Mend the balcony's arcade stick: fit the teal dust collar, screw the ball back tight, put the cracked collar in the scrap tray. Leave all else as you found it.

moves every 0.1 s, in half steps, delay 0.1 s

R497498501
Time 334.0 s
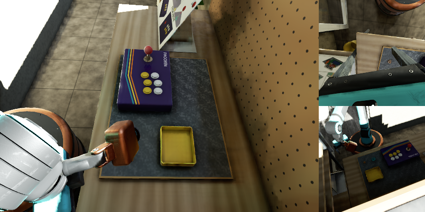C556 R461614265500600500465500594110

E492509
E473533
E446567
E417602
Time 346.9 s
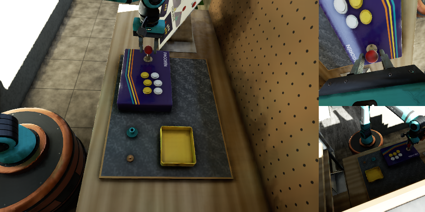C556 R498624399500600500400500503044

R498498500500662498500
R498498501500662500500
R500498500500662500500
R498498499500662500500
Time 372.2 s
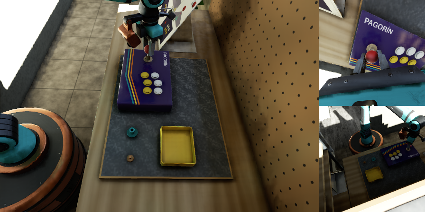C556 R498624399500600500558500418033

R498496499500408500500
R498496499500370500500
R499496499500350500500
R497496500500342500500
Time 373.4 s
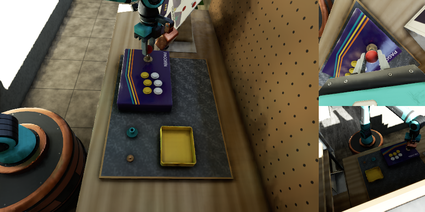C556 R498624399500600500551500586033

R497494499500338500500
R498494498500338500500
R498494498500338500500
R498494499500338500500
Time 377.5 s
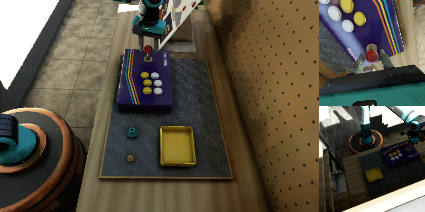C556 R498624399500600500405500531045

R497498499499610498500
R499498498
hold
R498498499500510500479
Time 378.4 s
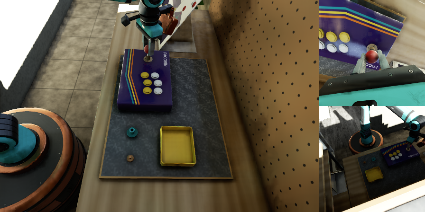C556 R498624399500600500446500584033

R498496499500412500500
R498496499500376500500
R499496499501358501500
R499496498501352502500
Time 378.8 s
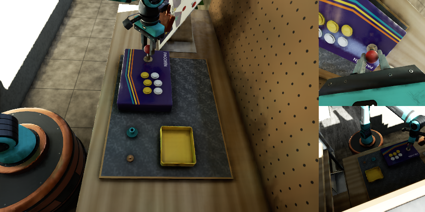C556 R498624399500600499428500569033

R497496499501348502500
R497494499500348500500
R498494500500348500500
R498494500500348502500
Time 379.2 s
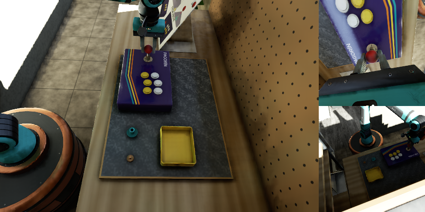C556 R498624399500600500400500491033

R498494499499348502500
R498494499499346502500
R498494499499346502500
R497494500498346501500
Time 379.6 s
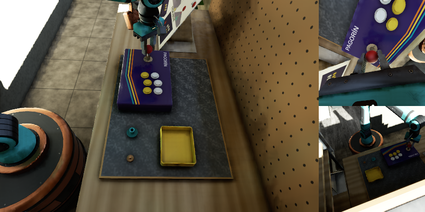C556 R498624399501600500436500423033

R497494499498354501500
R498494499500392500500
R498498498500434500500
hold
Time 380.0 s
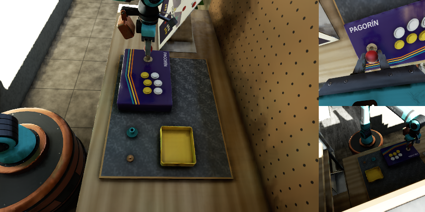C556 R498623399500600500499500400033

R498498500
hold
hold
R498494500
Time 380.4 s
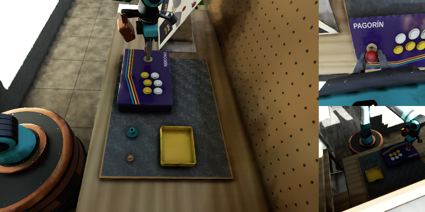C556 R498623399500600500519500402033

R498488500
R498480498
R498474498
R498470498
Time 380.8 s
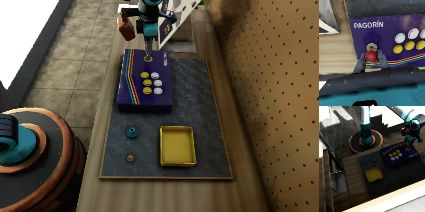C556 R498622399500600500519500402033

R500470500
R500476500
hold
hold
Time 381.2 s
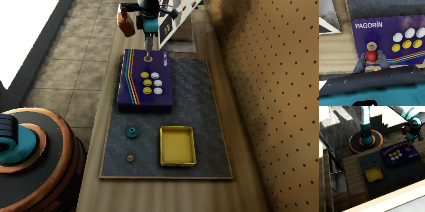C556 R498618399500600500519500402033

hold
hold
R511498498500522500500
R525500495500546500500
R546502492500582500500
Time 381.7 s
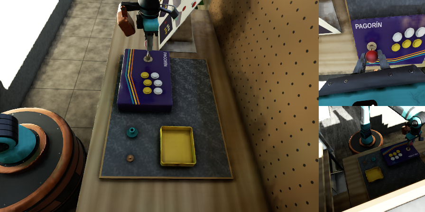C556 R498618399500600500515500401033

R566502489500610500500
R578502489500632500500
R585504489500644500500
R588504487499650498500
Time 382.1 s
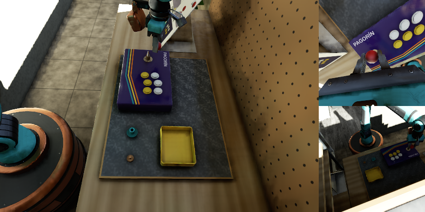C556 R508618398500600500461500408033

R587504485501652497500
R589504486500652497500
R588504487501652498500
R586510487501652498500
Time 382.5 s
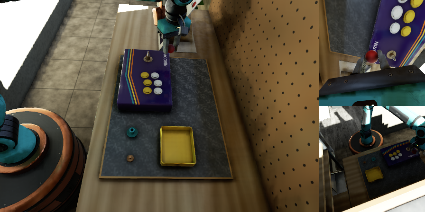C556 R521619396500600500408500462033

R583516487500652500500
R576530487500652498500
R567548489500652498500
R550578491499648498500
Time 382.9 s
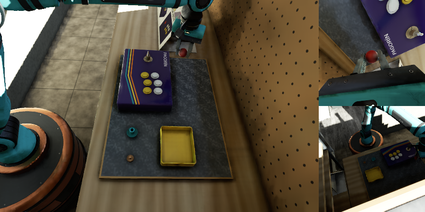C556 R534622394500600500408500539033

R531600495499638498500
R514608499500614500500
R506598500500588500500
R500574500500556500500
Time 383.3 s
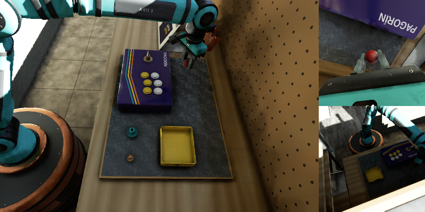C556 R539637393500600500454500589033

R498552499
R498532499
R498518499
hold
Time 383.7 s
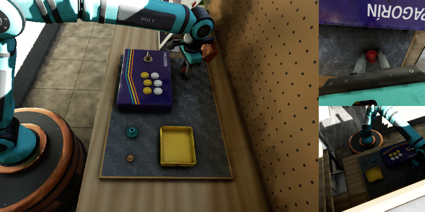C556 R539645393500600500470500595033

hold
hold
hold
R497498501500500500517
hold
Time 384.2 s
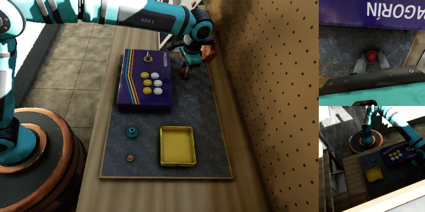C556 R539646393500600500471500596033

hold
hold
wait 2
R498478499501500498500
R500454500501500496500
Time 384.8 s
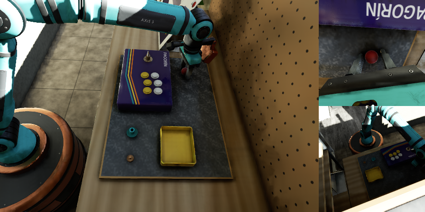C556 R539646394500600500471500596050

R502418501504500489500
R502388501506500479500
R495372503509500469500
R484368505512500462490
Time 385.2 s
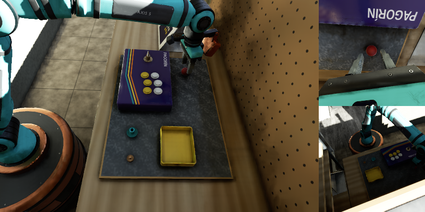C556 R540635394506600502471500596050

R458392508513498458500
R434420511514496454500
R408452513515494452500
R390474516516492450500
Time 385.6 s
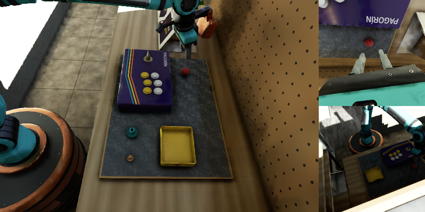C556 R534620395526596509469500595040

R381488516516492451500
R376494517518492451500
R376496516518492453500
R380496514517492457500
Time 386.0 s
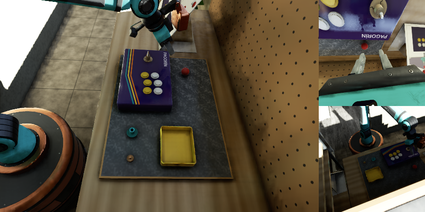C556 R517618397549585518466500594040

R397500513514492462500
R417506509511492470500
R446512507509494478500
R465516505508496486500
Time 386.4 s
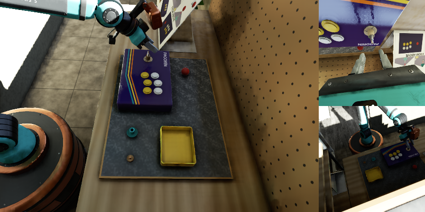C556 R502618399564573526462500593040

R481514503
R491512501
R496506500501500498500
hold
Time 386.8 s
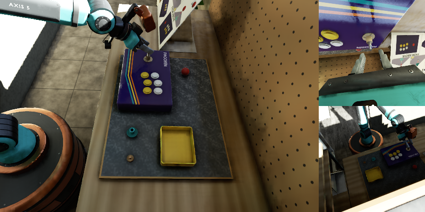C556 R499621400566569528461500592040

R498498499
hold
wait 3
R498512499
R498526499
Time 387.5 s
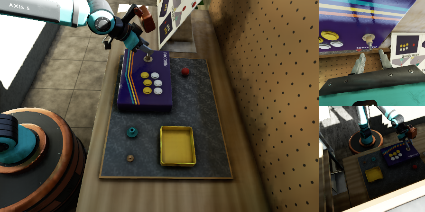C556 R499621400567569528461500592040

R496542498
R496548498
R496544498
R498536499
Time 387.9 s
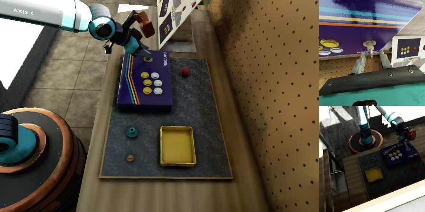C556 R499627400567569528461500592040

R498524499
hold
hold
R498500499500500500469
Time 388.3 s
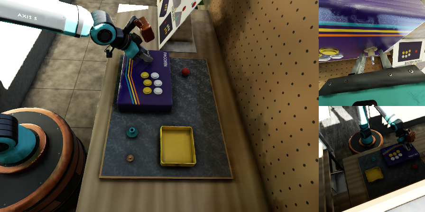C556 R499631400567569528461500592040

hold
hold
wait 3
R499484497
R499472497
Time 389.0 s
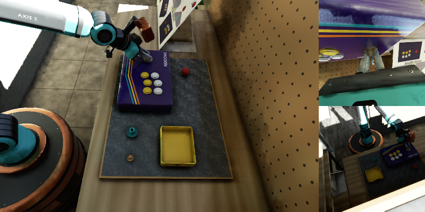C556 R499631400567569528461500592016

R498458499
R498450499
R498446499
R498442499
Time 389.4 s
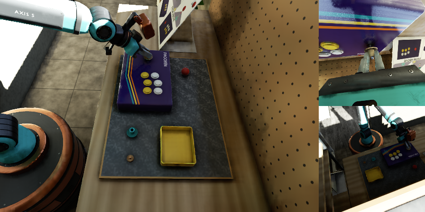C556 R499626400567569528461500592016

R498446499
R498454499
R498468499
hold
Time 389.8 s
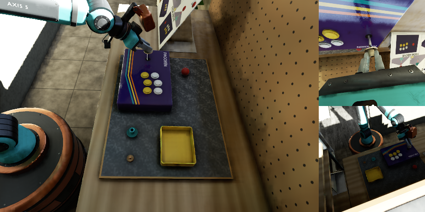C556 R499619400567569528461500592016

hold
hold
hold
R505500478501504498500
R513502453500508500500
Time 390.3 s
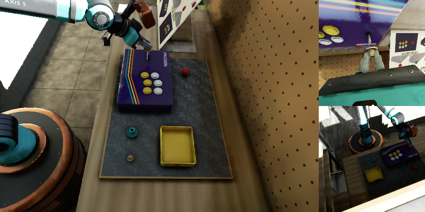C556 R499617400567569528461500592016

R525506415500514500500
R534508384500520500500
R541510362500524500500
R546510351500528500500
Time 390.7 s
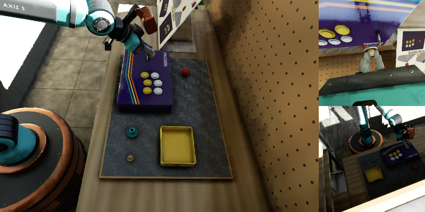C556 R502618391568569525466500594016

R547510345498528499500
R546512343498528499500
R546512342498528500500
R545512342498528500500
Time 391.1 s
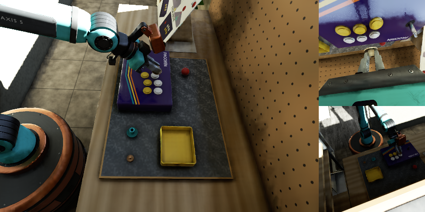C556 R509620369571569516479499598016

R545510342498528500500
R546510341498528498500
R546510342498528498500
R546512343498526498500
